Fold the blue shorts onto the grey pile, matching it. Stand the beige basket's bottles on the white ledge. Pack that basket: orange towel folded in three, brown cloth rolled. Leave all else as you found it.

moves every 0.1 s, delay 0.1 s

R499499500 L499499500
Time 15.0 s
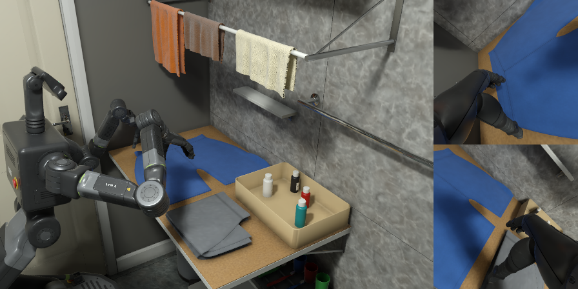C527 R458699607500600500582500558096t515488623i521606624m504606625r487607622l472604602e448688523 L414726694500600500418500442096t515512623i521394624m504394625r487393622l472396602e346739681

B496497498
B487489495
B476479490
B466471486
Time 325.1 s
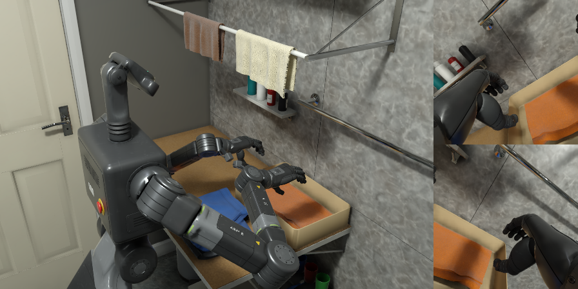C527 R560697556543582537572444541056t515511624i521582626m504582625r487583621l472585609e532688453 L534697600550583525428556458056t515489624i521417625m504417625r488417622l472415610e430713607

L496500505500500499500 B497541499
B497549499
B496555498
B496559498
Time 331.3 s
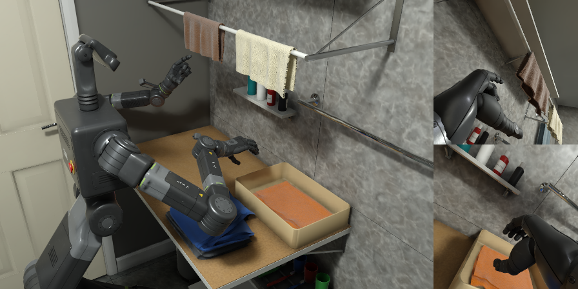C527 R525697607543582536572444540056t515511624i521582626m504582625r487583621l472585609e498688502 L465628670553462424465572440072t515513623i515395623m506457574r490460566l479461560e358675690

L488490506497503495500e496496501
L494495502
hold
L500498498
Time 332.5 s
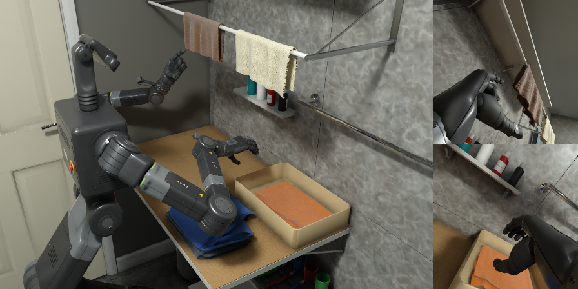C527 R525697607543582536572444540056t515511624i521582626m504582625r487583621l472585609e498688502 L460624672548457424467572439072t515513623i515395623m506457574r490460566l479461560e356673690

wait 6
Rt500499500i500501500
Rt500495501i499506501m500489496r500495499l500499500
Rt500487501i497514500m500474483r500478491l502484499
Rt500481500i495518499m501466464r502459468l505465488
Rt500482498i495517497m502473455r503464451l507455463
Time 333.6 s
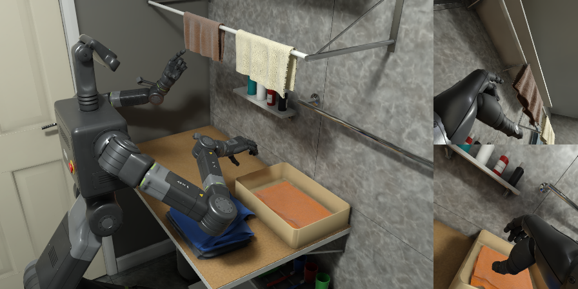C527 R525697607543582536572444540060t515503625i520592626m504563615r487569617l473576609e498688502 L460624672548457424467572439072t515513623i515395623m506457574r490460566l479461560e356673690

Rr502480459l504470456
Rl501490466
Rm500499495l500501483
Rr500500498l500501494
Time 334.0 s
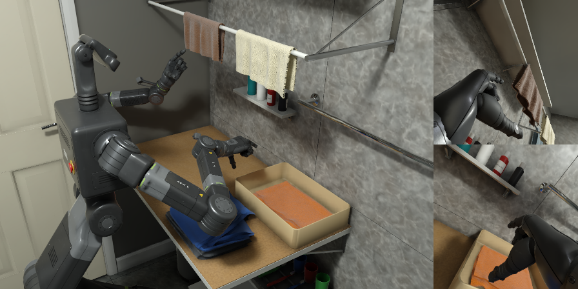C527 R525697607543582536572444540071t515488623i515606624m506543575r490539570l478539563e498688502 L460624672548457424467572439072t515513623i515395623m506457574r490460566l479461560e356673690

Rm500500499r500501496l501500497
Rr500500498
Rr500500498
Rr500500499
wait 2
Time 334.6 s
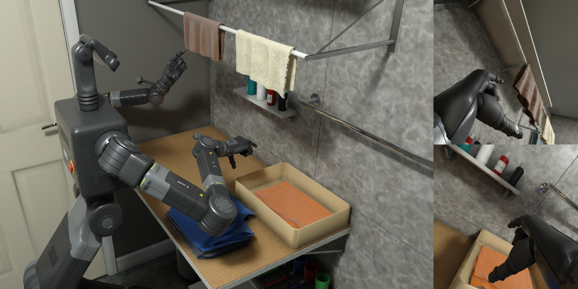C527 R525697607543582536572444540071t515488623i515606624m506543574r490540567l479539560e498688502 L460624672548457424467572439072t515513623i515395623m506457574r490460566l479461560e356673690

R499499500500499500500
R497500502500497501500
R494501506500495501500
R489501509501491502500
R484502513501487503500
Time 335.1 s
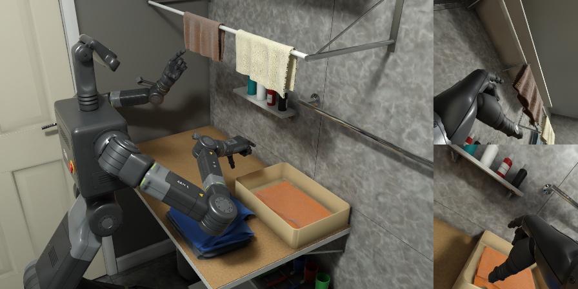C527 R524697609540583539571445544071t515488623i515606624m506543574r490540567l479539560e498688502 L460624672548457424467572439072t515513623i515395623m506457574r490460566l479461560e356673690

R480501516501484504500
R475500519503482505500e503494499
R470498520504479506500
R466496519506477506500
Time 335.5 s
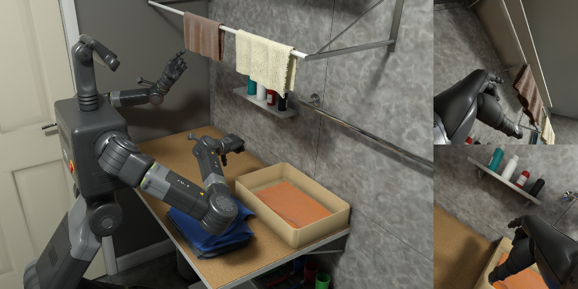C527 R512698618522584550560448561071t515488623i515606624m506543574r490540567l479539560e499686501 L460624672548457424467572439072t515513623i515395623m506457574r490460566l479461560e356673690

R462492518508476507500
R458487516511475508500
R457480513513475509500
R457473509516475510500
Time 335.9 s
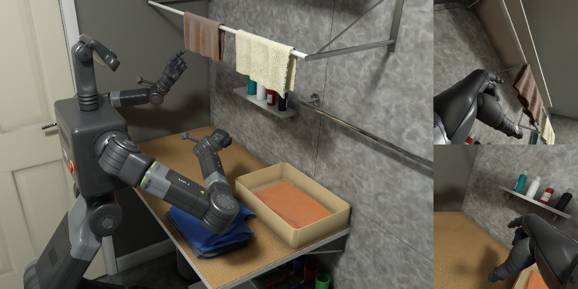C527 R496694625498578562545445571071t515488623i515606624m506543574r490540567l479539560e500685501 L460624672548457424467572439072t515513623i515395623m506457574r490460566l479461560e356673690

R460467505519477510500
R465461500521479511500e502493496
R471455496523481512500e502493496
R479449492525485513500
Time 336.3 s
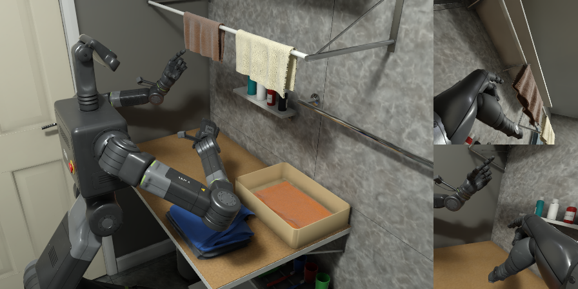C527 R479679627465557575531432566071t515488623i515606624m506543574r490540567l479539560e501682499 L460624672548457424467572439072t515513623i515395623m506457574r490460566l479461560e356673690

R488448488526489514500
R495447484527492514500e502493497
R504448481527495514500e503491497
R513451479526499514500e503491497
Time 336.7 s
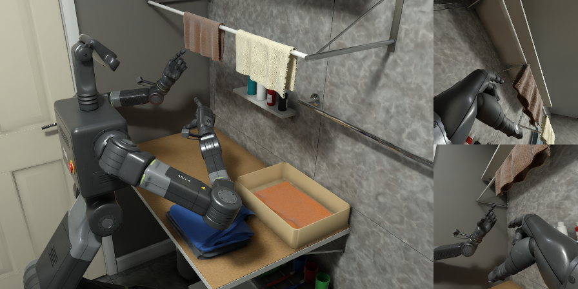C527 R474656623446519582537418543071t515488623i515606624m506543574r490540567l479539560e502679498 L460624672548457424467572439072t515513623i515395623m506457574r490460566l479461560e356673690

R519455478525502514500e502493498
R523459477524504514500e502494499
R525466477521505513500e501496499
R527472477519507513500e501497498
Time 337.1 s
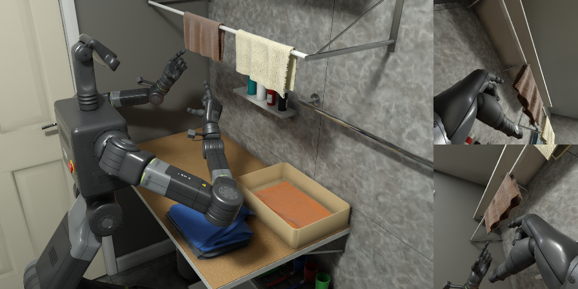C527 R483637614450479584555417513071t515488623i515606624m506543574r490540567l479539560e503675496 L460624672548457424467572439072t515513623i515395623m506457574r490460566l479461560e356673690

R526477478516508512500e500498499
R524482480514507510500e501497499
R521486483511507508500e501497500
R517490486509506507500e501498500
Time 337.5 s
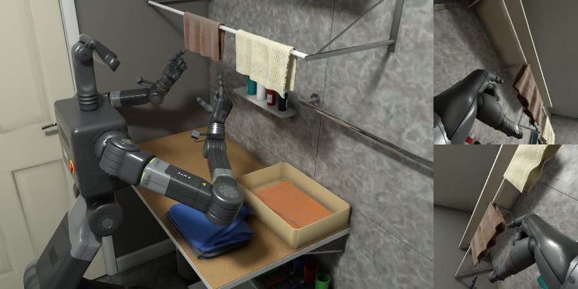C527 R495627605465453581568428487071t515488623i515606624m506543574r490540567l479539560e503673495 L460624672548457424467572439072t515513623i515395623m506457574r490460566l479461560e356673690

R512493490506504505500e500499500
R507496493504503503500e500499500
R503498496
hold
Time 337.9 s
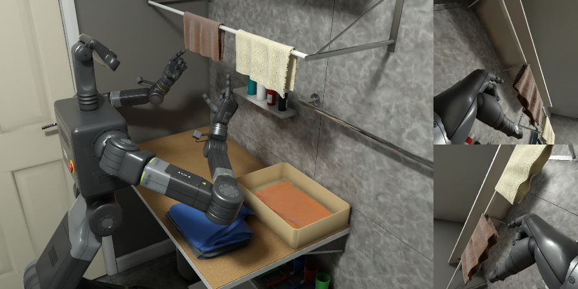C527 R499625602471446579571432479071t515488623i515606624m506543574r490540567l479539560e503673495 L460624672548457424467572439072t515513623i515395623m506457574r490460566l479461560e356673690

hold
hold
hold
hold
R500500498
hold
hold
hold
R499499499
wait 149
R500496500500499501500t500508502i500491502 L500495498499501500500t500492502i500510502
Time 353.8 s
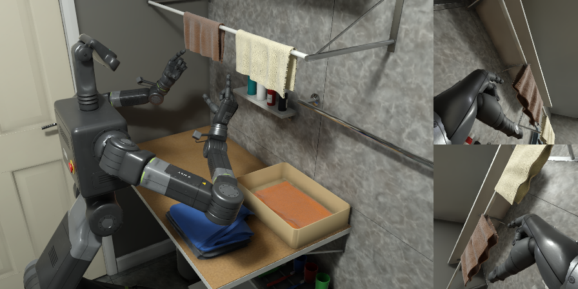C527 R499625602471446579571432479071t515488623i515606624m506543574r490540567l479539560e503673495 L460624672548457424467572439072t515513623i515395623m506457574r490460566l479461560e356673690

R500492501500498502500t500513501i500485502 L501492498498501501500t500486502i500516502
R500489502501497503500t500516501i500483501 L502490498498502502500t500484501i500517501
R500489502501497503500t500511500i500488500 L502490498498502502500t500488500i500514500
R500487503501497504500t500511500i500489500 L501489498498503501500t500491499i500513500
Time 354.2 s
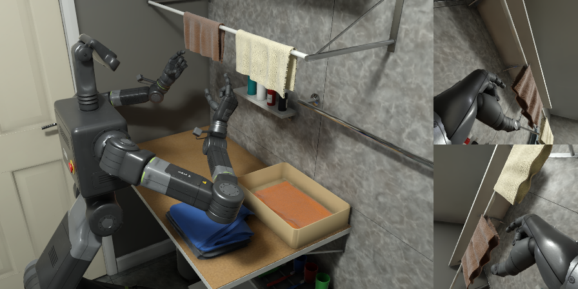C527 R499622603471445578573435481049t515502625i515589625m506543574r490540567l479539560e504672496 L461622672547456424465570438049t515498625i515411625m506457574r490460566l479461560e357673690

R500486503500497504500t500513500i500487500 L501488498498503501500t500489500i500513501
R500485503500497504500t500512500i500489500 L502488498498503502500t500487500i500506500
R500484503501496504500t500509500i500495500 L503486498497503502500t500489500i500504500
R500484504501496505500t500502500i500497500 L502485497497503502500i501508499m500500499r500500499l500500499
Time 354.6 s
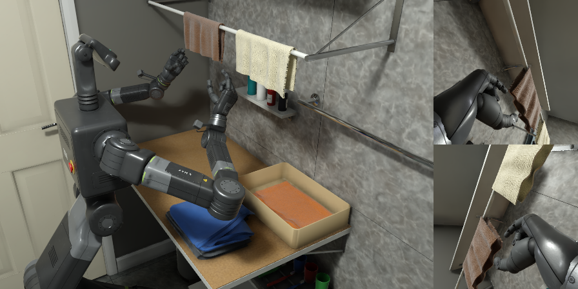C527 R499616604470443576578439485029t515516625i515576625m506543574r490540567l479539560e505671498 L462617671545454423460567437030t515485624i515424625m506457574r490460566l479461560e358672691

R501484504500496505500t500502500 L502486497497504502500t500502500i500502500m500499500l500500499
R500483503501496505500i500497500 L502486497498504502500t500501500
R500484503501496505500t500507499i500491499m500500498r500501498l500500498 L503486498497503502500t500499500m500500501l500500501
R500485504500496504500t500501500i499500500m500501500r500500499l500500499e504491506 L502486498497503502500r500500501l500500501
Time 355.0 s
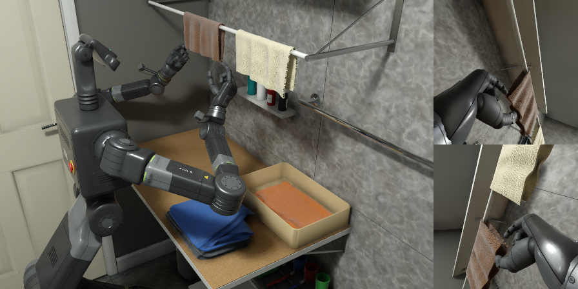C527 R500609607470440574583445489025t515518625i515573625m506543574r490540567l479539560e506670502 L463611671542452423455563437027t515483624i515426625m506456574r490460566l479461559e360671692

R500486503500497504500m500500501l500500501 L502487497498503502500
R500487502501497504500i500505500l500500501 L502488497498503502500
R500488502501497504500i500502500 L501490497498502502500
R500489502501498503500 L501491498498502502500
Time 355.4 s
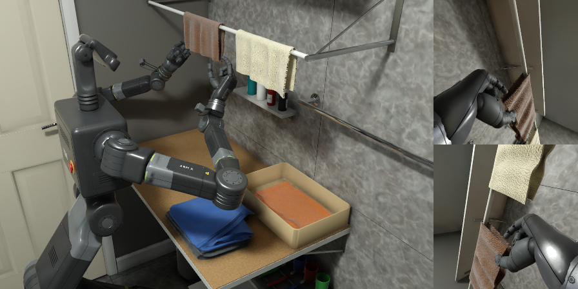C527 R500603609470437572587451493024t515519625i515574625m506543575r490540566l478539560e507667505 L464606670540450423450559436024t515481624i515426625m506457574r490460566l478461560e362669692

R500490501500498502500 L501491498
hold
R500497499500500501500 L500497498500501500500
hold
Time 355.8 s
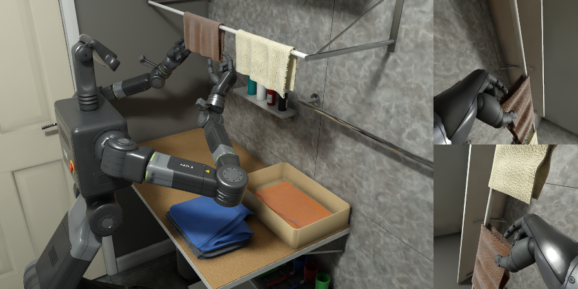C527 R500601609470437571588452495025t515519625i515574625m506543575r490540566l478539560e508666506 L464604670539450423449558437024t515481624i515426625m506457574r490460566l478461560e363669693

R499499498 L499499499500500500500
L499499499
hold
hold
R498499500 L500499496
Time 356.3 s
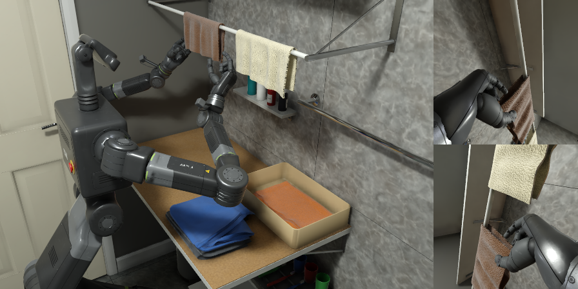C527 R500601609470436571588453495025t515519625i515574625m506543575r490540566l478539560e508666507 L464604670539450423449558436024t515481624i515426625m506457574r490460566l478461560e362669692

R497499502 L501498495
R496499504 L503498493
R496498505 L503498492
R495498505 L504499491
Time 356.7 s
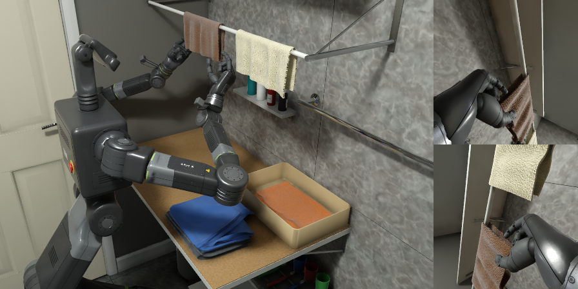C527 R499601611470436571588453495025t515519625i515574625m506543575r490540566l478539560e508666508 L465604669539450423449558437024t515481624i515426625m506457574r490460566l478461560e363669692

R495499505 L504499491
R495500505 L504498490
R495499504 L503498491
R495499503 L502499492
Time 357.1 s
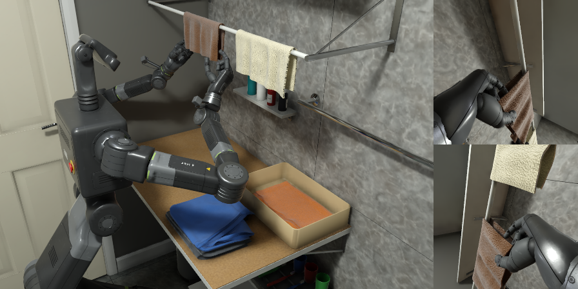C527 R497601614470436571588453495025t515519625i515574625m506543575r490540566l478539560e508666512 L467604665539450423448558436024t515481624i515426625m506457574r490460566l478461560e366672692

R495499501 L501499494
R497499500
L500499497
hold
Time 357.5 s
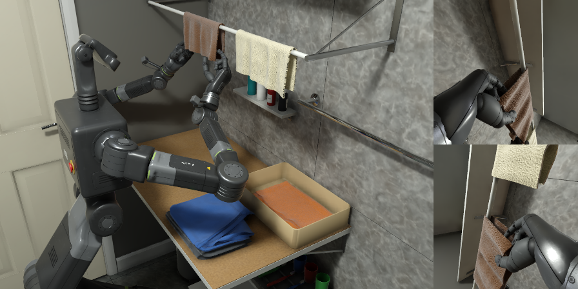C527 R496601615470436571588453495025t515519625i515574625m506543575r490540566l478539560e508667514 L468604664539450423449558436024t515481624i515426625m506457574r490460566l478461560e368673692

hold
hold
hold
hold
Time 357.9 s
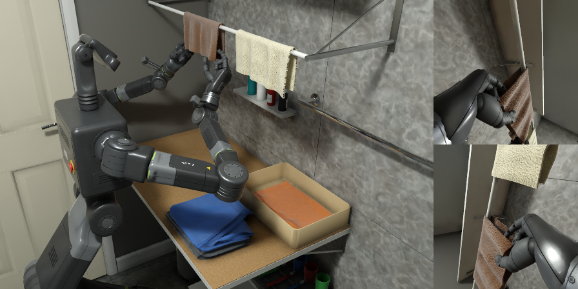C527 R496601615470436571588453495025t515519625i515574625m506543575r490540566l478539560e508667514 L468604664539450423449558436024t515481624i515426625m506457574r490460566l478461560e368673692

hold
R499499497
hold
hold
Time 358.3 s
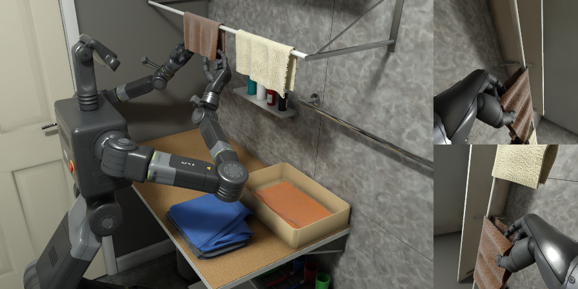C527 R496601615470436571588453495025t515519625i515574625m506543575r490540566l478539560e508667513 L468604664539450423449558436024t515481624i515426625m506457574r490460566l478461560e368673692

hold
hold
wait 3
R501499498t500504500i500497500 L500499499t500497500i500502500
R502500498t500509500i500492500 Lt500492500i500508500
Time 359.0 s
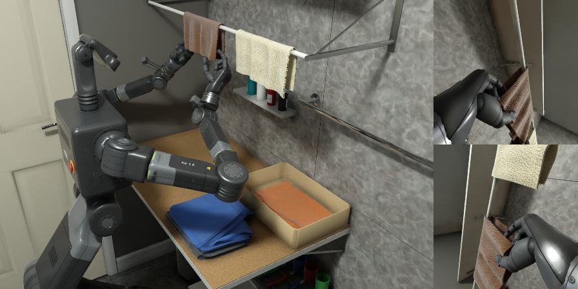C527 R496601615470436571588453495025t515519625i515574625m506543575r490540566l478539560e508667513 L468604664539450423449558436024t515481624i515426625m506457574r490460566l478461560e368673692

R502500498t500506500i500493500 L501499500t500494500i500507500
R502500498t500510498i501491498m500500499r500501499l501500499 L501499500t501491498i501509498m500500499r500500499l501500499
R502500498t500501500i500498500r500501500l501500500 L501500500t500499500i500502500m500499500
R502500498t500504500i500496500 L501500500t500497500i500503500
